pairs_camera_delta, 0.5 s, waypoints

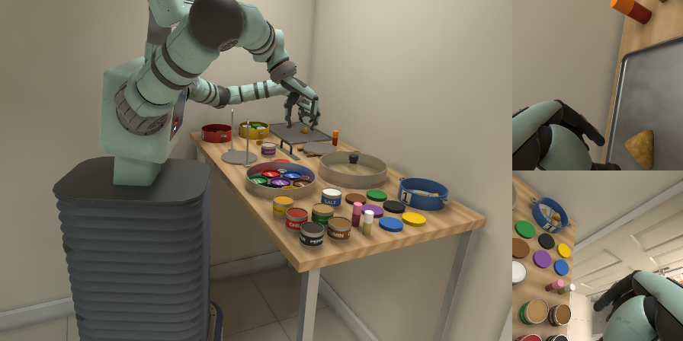R 108 -109 925, -9 98 19, 96 13 -23, 28, tips 12 11 105, 12 67 105, 6 36 62. L 221 -222 1712, -2 68 73, -100 -2 -1, 14, tips 13 -21 105, 13 -58 105, 6 -37 63. Base. Camera 503, 3 -92 -38

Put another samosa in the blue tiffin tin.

R: position x=+0 y=+0 z=+0 rotation rx=-0.3 ry=+0.4 rz=+0.2 grip=+1 thumb thumb_x=+0 thumb_y=-1 thumb_z=+0 index index_x=+0 index_y=-1 index_z=+0 middle middle_x=+0 middle_y=+0 middle_z=+0 | L: position x=-3 y=+8 z=-1 rotation rx=-1.2 ry=-2.4 rz=-0.7 grip=+17 thumb thumb_x=+0 thumb_y=+12 thumb_z=+0 index index_x=+0 index_y=-12 index_z=+0 | base forward=+0 left=+0 turn_left=+0.0
